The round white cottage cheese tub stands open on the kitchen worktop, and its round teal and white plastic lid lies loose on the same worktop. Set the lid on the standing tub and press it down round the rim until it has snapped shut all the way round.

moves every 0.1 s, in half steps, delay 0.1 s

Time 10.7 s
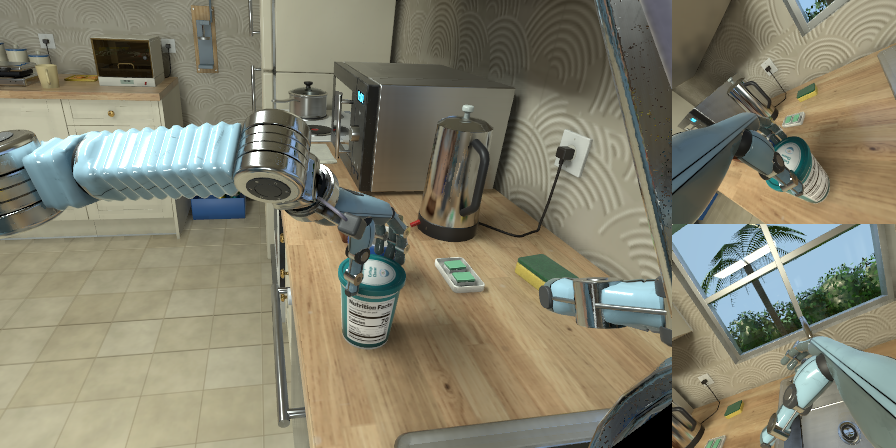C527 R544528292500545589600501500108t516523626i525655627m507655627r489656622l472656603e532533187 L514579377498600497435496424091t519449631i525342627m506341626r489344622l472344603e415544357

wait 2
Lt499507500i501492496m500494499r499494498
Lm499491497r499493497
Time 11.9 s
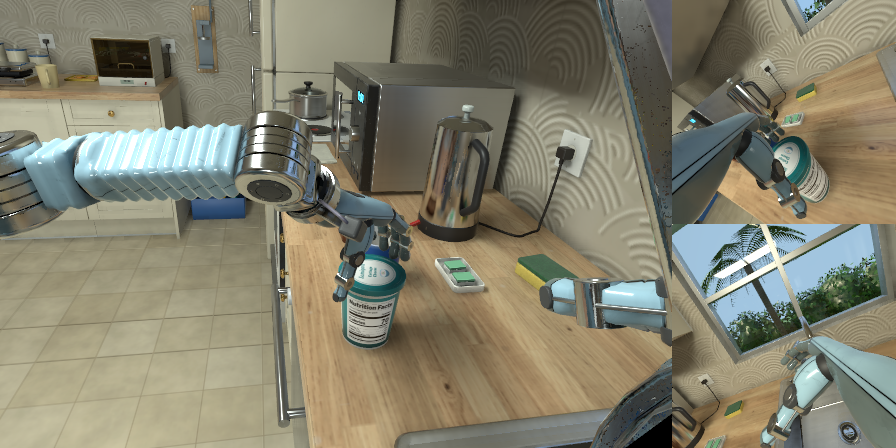C527 R544528292500545589600501500108t516523626i525655627m507655627r489656622l472656603e532533187 L514580376498600496435496424108t516473628i526331621m506331625r487331619l472344603e415544356

hold
Lt500504498
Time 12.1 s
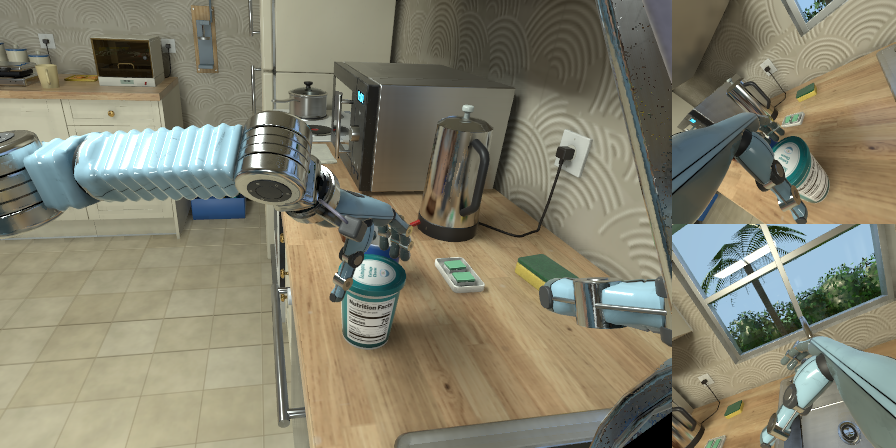C527 R544528292500545589600501500108t516523626i525655627m507655627r489656622l472656603e532533187 L514580376498600496435496424108t516477627i526331621m506328625r487331619l472344603e415544356

L498498500t499505498
L498488500t499506498
L500478502t499505498
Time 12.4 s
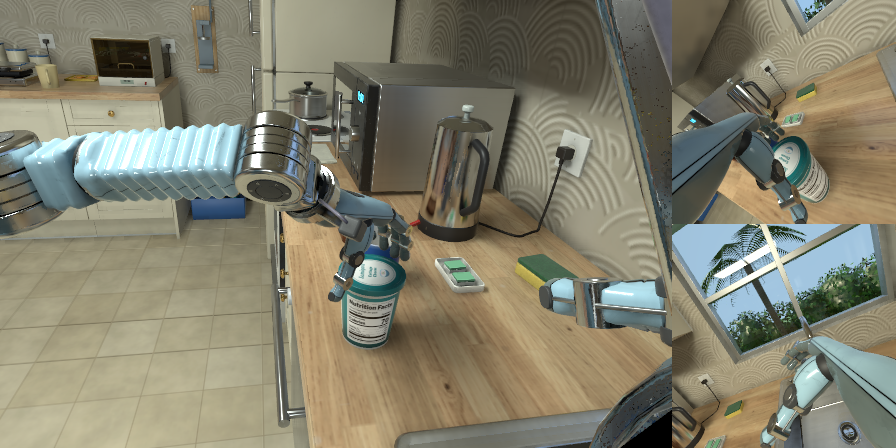C527 R544528292499545589600501500108t516523626i525655627m507655627r489656622l472656603e532533187 L514580376498600496435496424108t516480626i526331621m506328625r487331619l472344603e415544357

L503478508504500499500
L508484513506500497500t500501500
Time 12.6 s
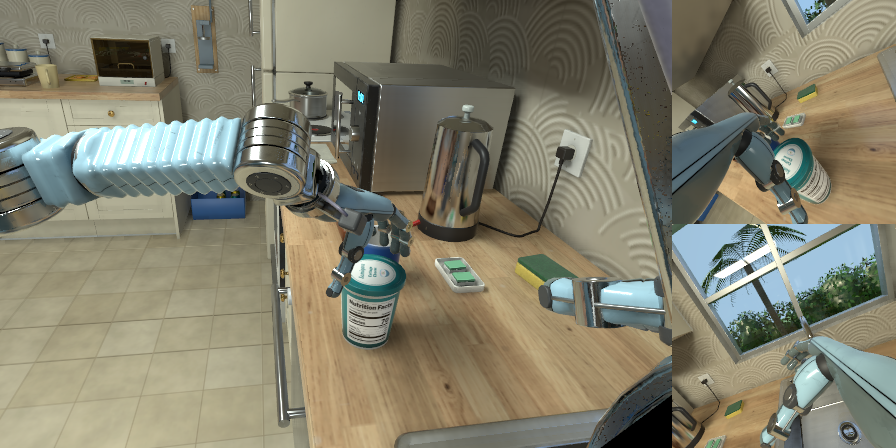C527 R544528292499545589600501500108t516523626i525655627m507655627r489656622l472656603e532533187 L514577377498600496435496424108t515483625i526331621m506328625r487331619l472344603e415543356

L508490515506500497500
L505494511
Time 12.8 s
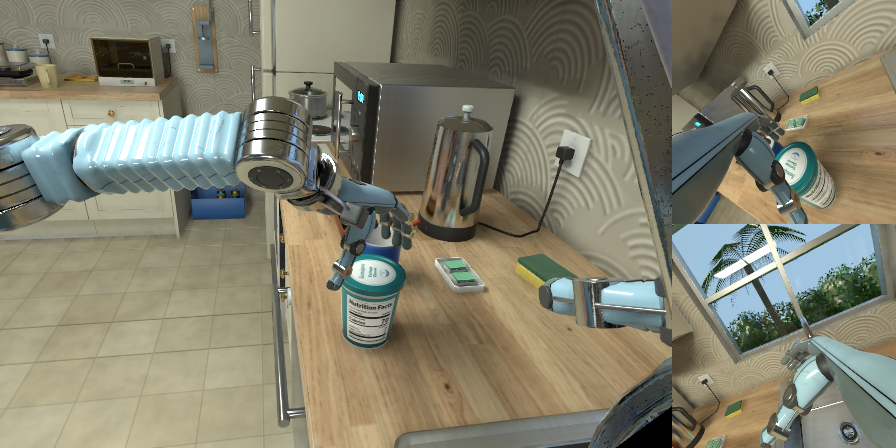C527 R544528292500545589600501500108t516523626i525655627m507655627r489656622l472656603e532533187 L515576378499600499435499424108t515484624i526331621m506328625r487331619l472344603e416543356

L501496504t500502499
L502498502t500502499
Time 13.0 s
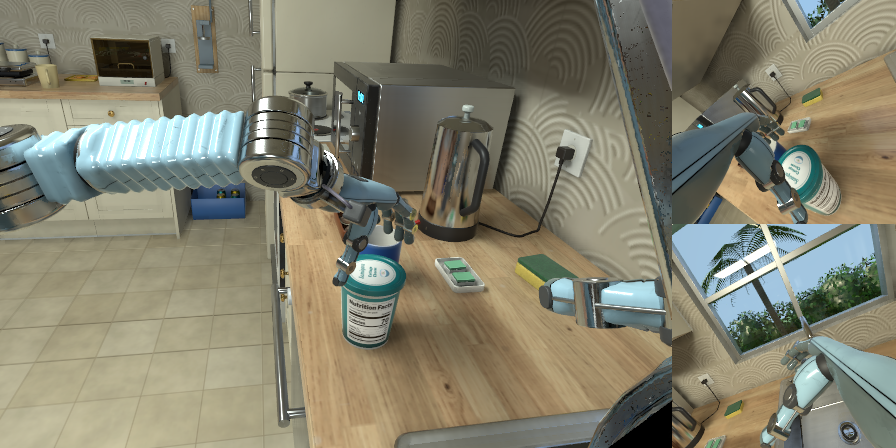C527 R544528292500545589600501500108t516523626i525655627m507655627r489656622l472656603e532533187 L516575380500600500435500424108t515480626i526331621m506328625r487331619l472344603e416543356

Lt500502499
Lt500502499
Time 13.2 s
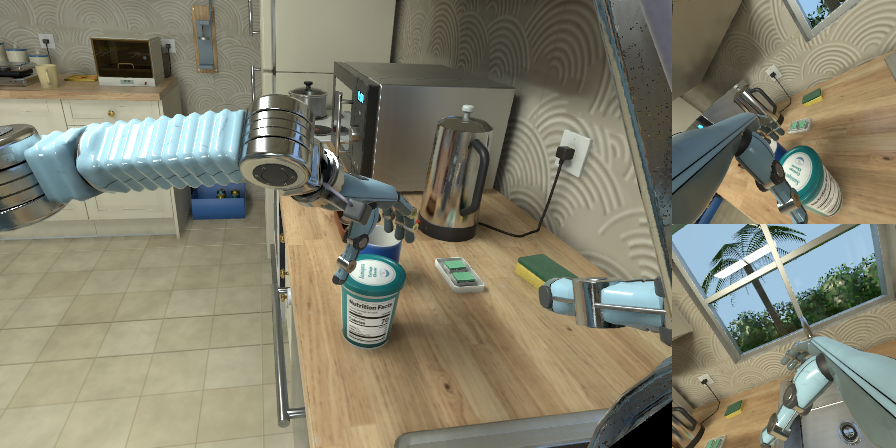C527 R544528292500545589600501500108t516523626i525655627m507655627r489656622l472656603e532533187 L516575380500600500435500424108t515482625i526331621m506328625r487331619l472344603e416542356

Lt500503499
hold
Lt501489502i499519506m500523502r502519504l500503503
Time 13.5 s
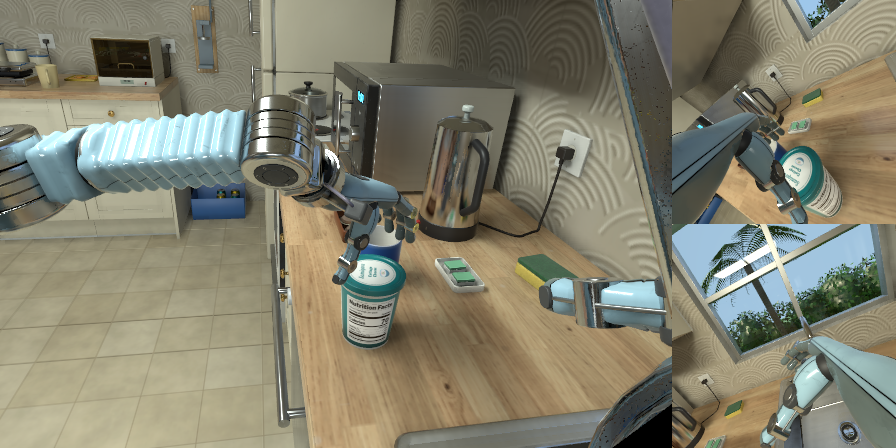C527 R544528292500545589600501500108t516523626i525655627m507655627r489656622l472656603e532533187 L516575380500600500435500424108t515483624i526331621m506328625r487331619l472344603e416543356

Lt501473503i499525506m500529502r502525504l500509503
L498500500
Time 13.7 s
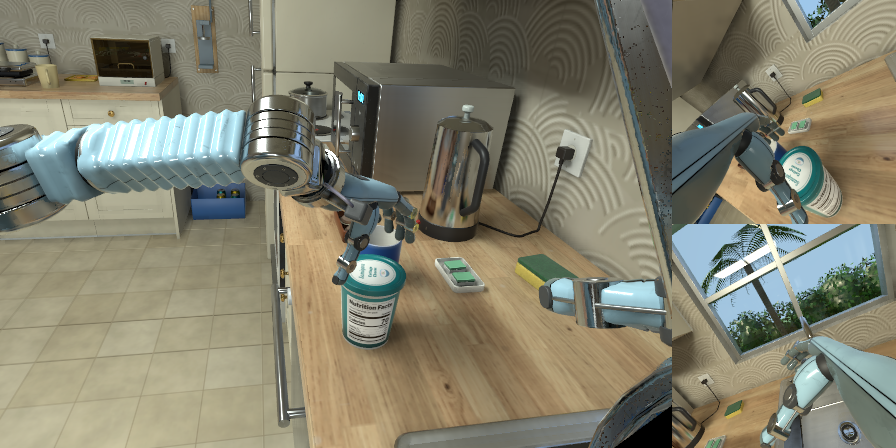C527 R544528292500545589600501500108t516523626i525655627m507655627r489656622l472656603e532533187 L516575380500600500435500424108t515482625i526336623m506334626r488335620l472345604e416543356

L498502500i500514501m500512500r500512500l500512500
Lt500492500i500513500m500512500r500511500l500511499
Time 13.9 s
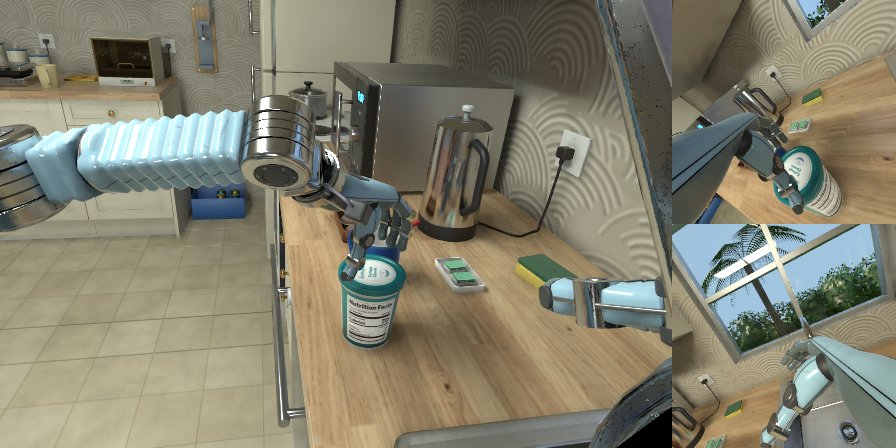C527 R544528292499545589600501500108t516523626i525655627m507655627r489656622l472656603e532533187 L516575380500600500435500424087t516459628i525356627m506356627r489355623l472354607e416543356

L500502500t500499498i500512500m500512500r500512500l500511499
L500502498i500505500m500505500r500505500l500504499
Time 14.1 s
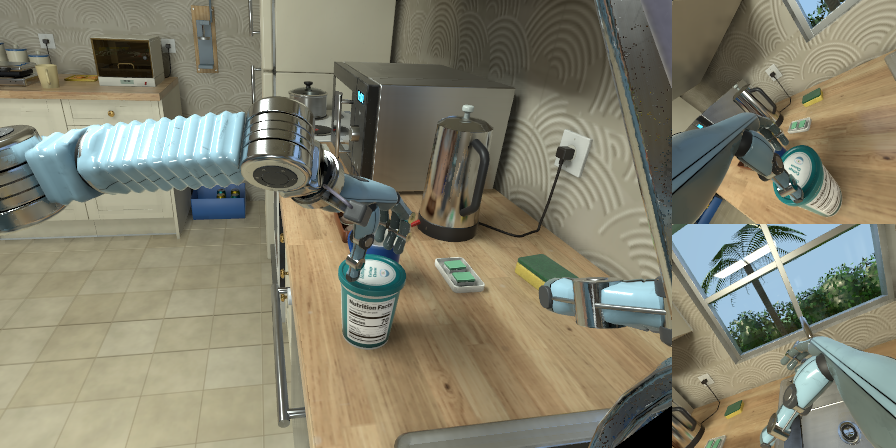C527 R544528292499545589600501500108t516523626i525655627m507655627r489656622l472656603e532533187 L516575380500600500435500424078t516455630i525362627m506361627r489360622l472361607e416543356

L500502498i500503500m501504500r500505500l500502500
L500502500i500501500m501500500
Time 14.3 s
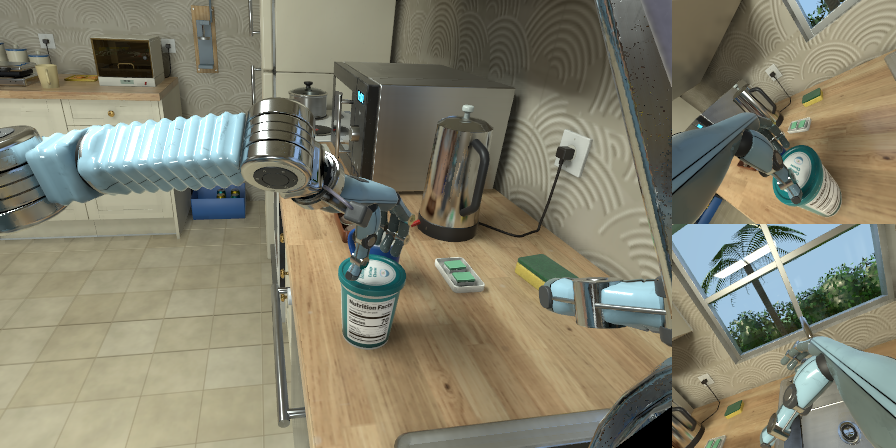C527 R544528292499545589600501500108t516523626i525655627m507655627r489656622l472656603e532533187 L516576380500600500435500424072t516456628i525368627m506367627r489366623l472366606e416543356

L500502500t500496500i500504500m500502500
Li500501500
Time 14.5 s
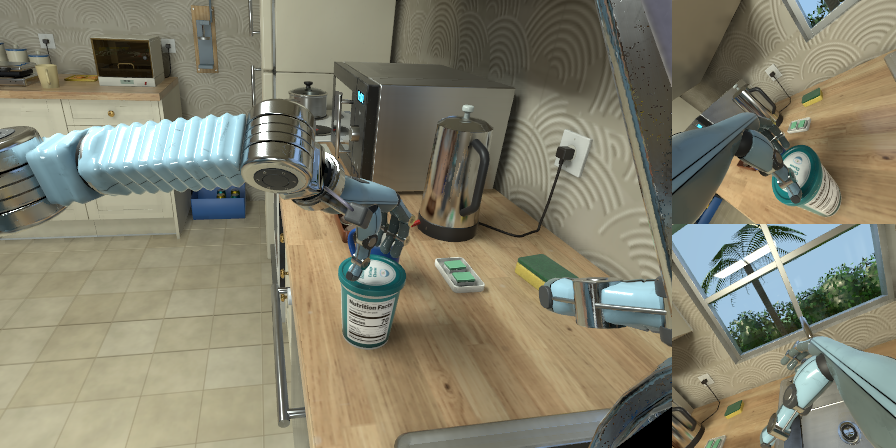C527 R544528292499545589600501500108t516523626i525655627m507655627r489656622l472656603e532533187 L516576380500600500435500424071t516456628i525369627m507368627r489368623l472366606e416543356

L500502500t500495500i500504500m500503500
L500504500t500499500i500499500m500501500
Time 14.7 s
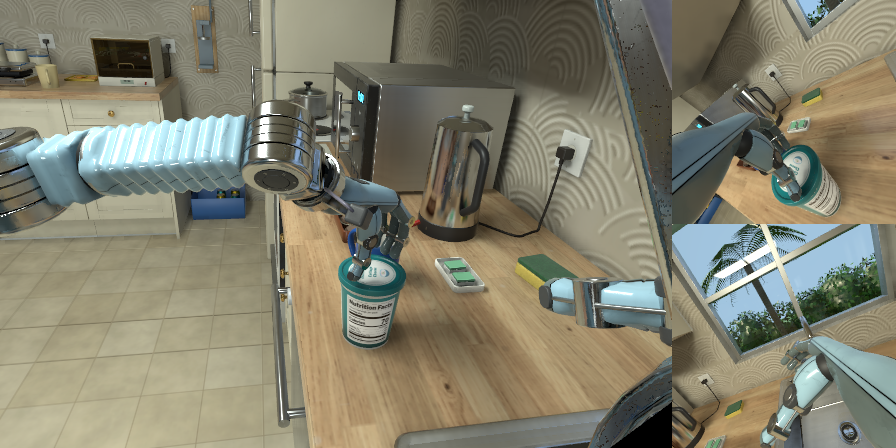C527 R544528292499545589600501500108t516523626i525655627m507655627r489656622l472656603e532533187 L516576380500600500435500424066t516452628i525371627m506369627r489369623l472366606e416543356

L498508500t500501500
L498514498
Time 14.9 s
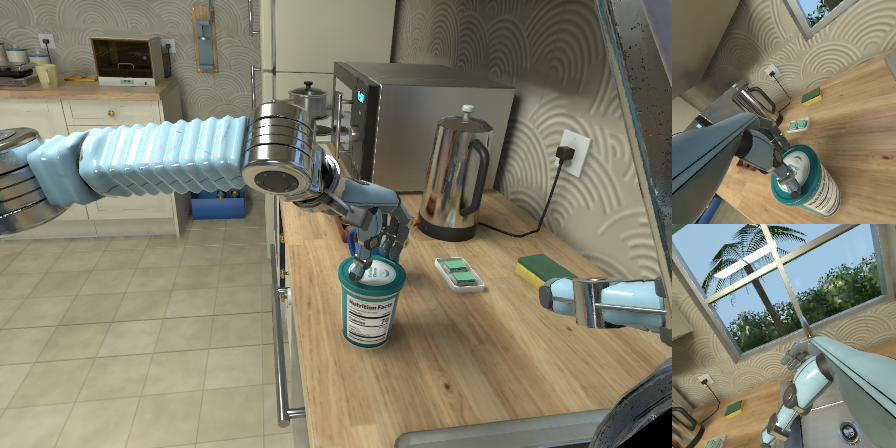C527 R544528292500545589600501500108t516523626i525655627m507655627r489656622l472656603e532533187 L516577380500600500435500424063t516451628i525372627m507370627r489369623l472366606e416543356

L498518500
L500522500
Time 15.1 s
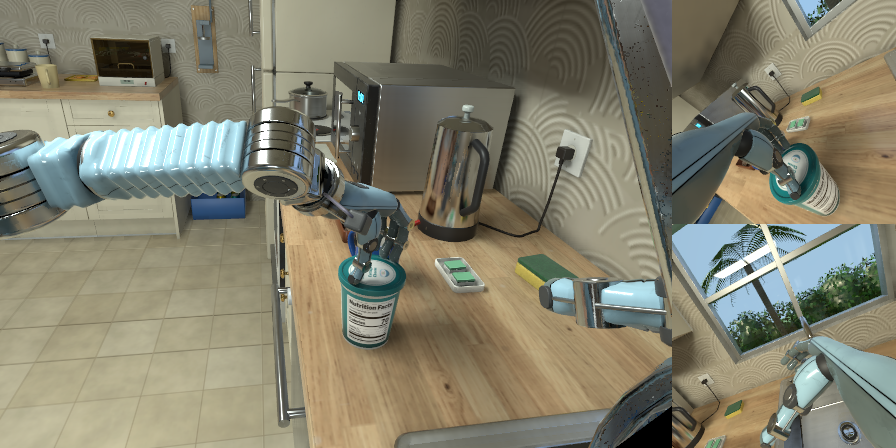C527 R544528292500545589600501500108t516523626i525655627m507655627r489656622l472656603e532533187 L516578380500600501435501424066t516452628i525370627m506370627r489369623l472366606e416544356

L500526500498500502500
L500530500
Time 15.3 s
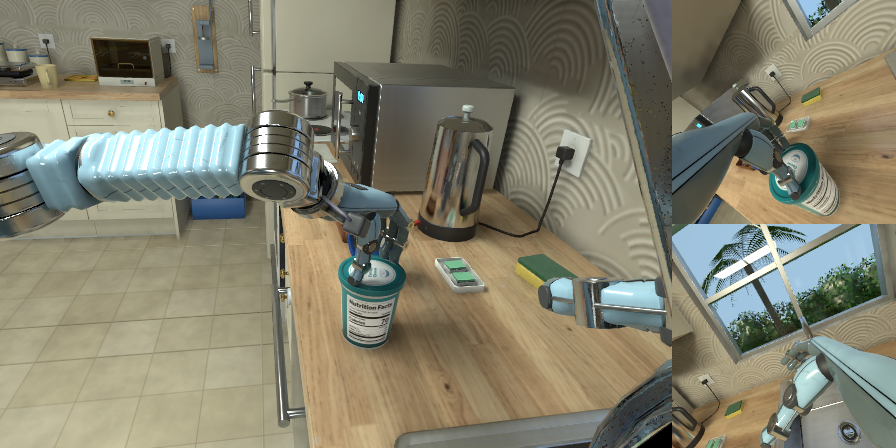C527 R543528292500545589600501500108t516523626i525655627m507655627r489656622l472656603e532533187 L516578380501600501435502424066t516452628i525370627m506370627r489369623l472366606e416545356

Li500499501
L500526500m500499501
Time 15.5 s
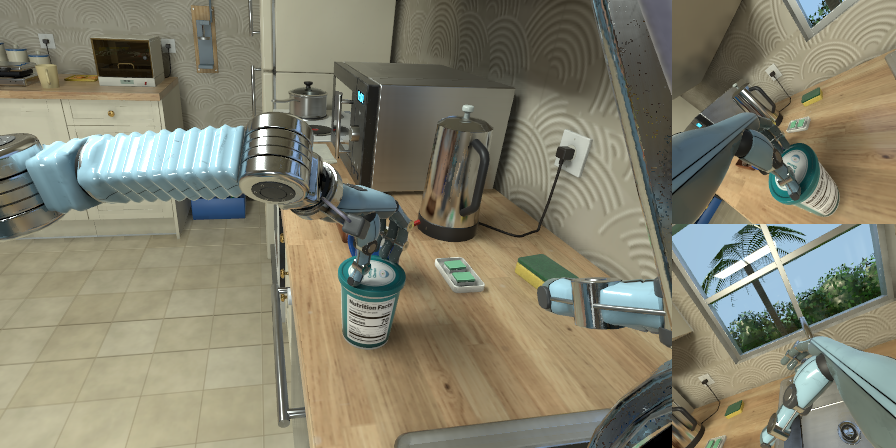C527 R543528292500545589600501500108t516523626i525655627m507655627r489656622l472656603e532533187 L516578380501600501435502424066t516452628i525370627m506370626r489369623l472366606e416545356

L500514500
L500500500e502488498
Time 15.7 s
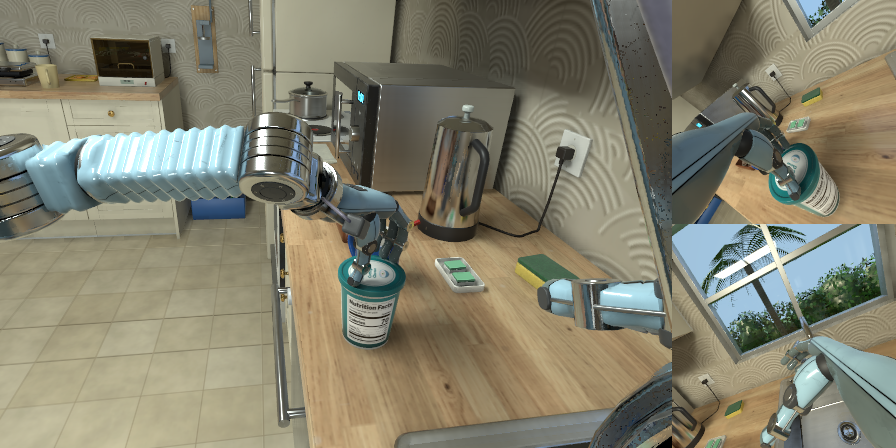C527 R543528292500545589600501500108t516523626i525655627m507655627r489656622l472656603e532533187 L516578380501600501435502424066t516452628i525370627m506370627r489369623l472366606e416545356

L500488500i501499501
L498480500500502502500i501499501
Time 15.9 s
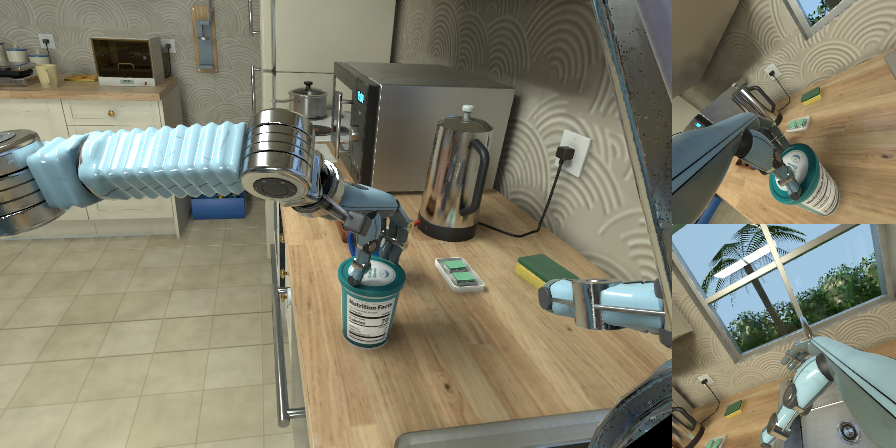C527 R544528292500545589600501500108t516523626i525655627m507655627r489656622l472656603e532533187 L516577380500600500435500424067t516452628i525369628m506369627r489369623l472366606e416543356

L498482500500520500500
L500492500500540500500i500501500
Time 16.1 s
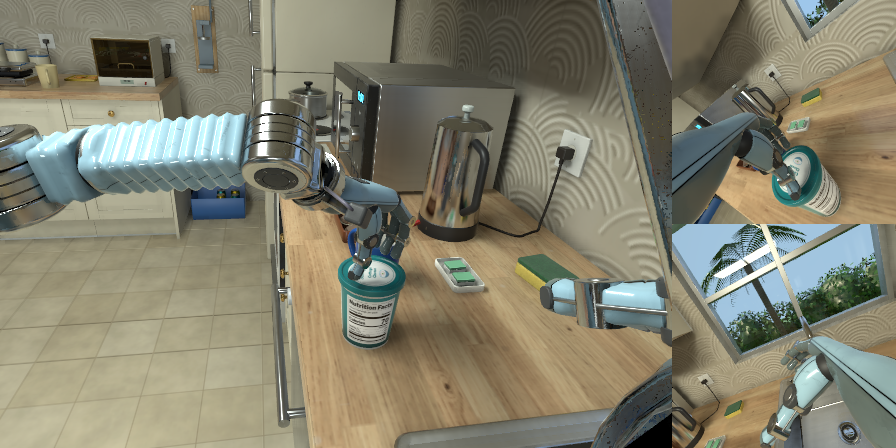C527 R544528292500545589600501500108t516523626i525655627m507655627r489656622l472656603e532533187 L516575380500600500433500426067t516452628i525369628m506369627r489369623l472366606e416543356

L498500502498556500500
L498502500498568500500
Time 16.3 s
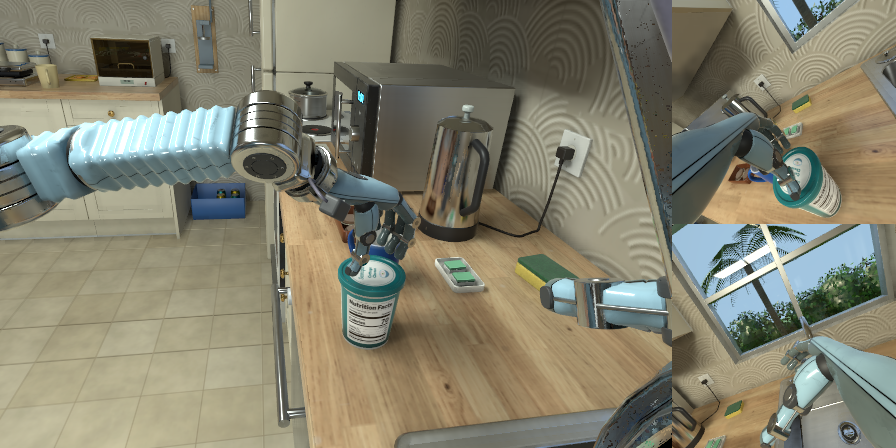C527 R544528292499545589600501500108t516523626i525655627m507655627r489656622l472656603e532533186 L516575380499600500417499444067t516453628i525370628m506369627r489369623l472366606e411544358

L498498500500576498500
L500498502500578498500
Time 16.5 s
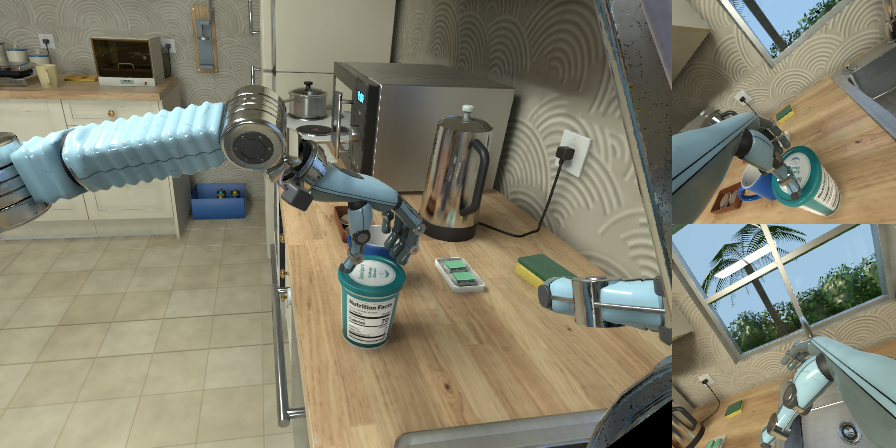C527 R544528292499545589600501500108t516523626i525655627m507655627r489656622l472656603e532533186 L516575380499600500407499463067t516453628i525370628m506369627r489369623l472366606e409545358

L500498502500576500500
L500498500498572500500
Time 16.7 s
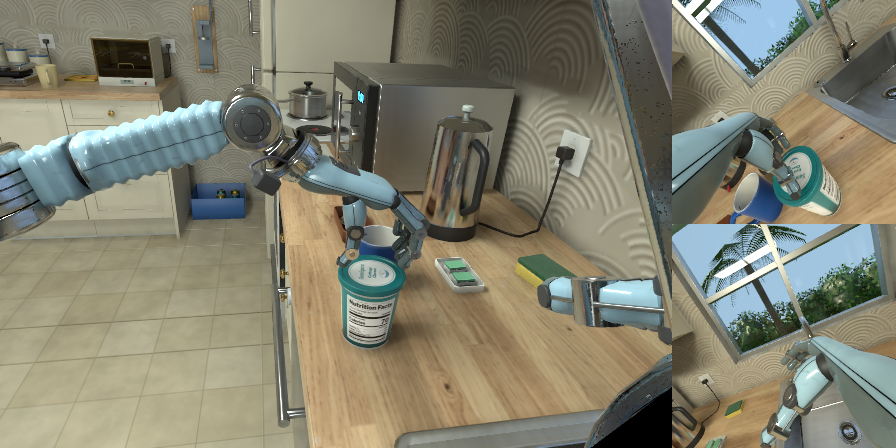C527 R544528292499545589600501500108t516523626i525655627m507655627r489656622l472656603e532533187 L516575380499600501400499498067t516453628i525370628m506369627r489369623l472366606e412549358

L500498500498562498500
L500502498500550498500
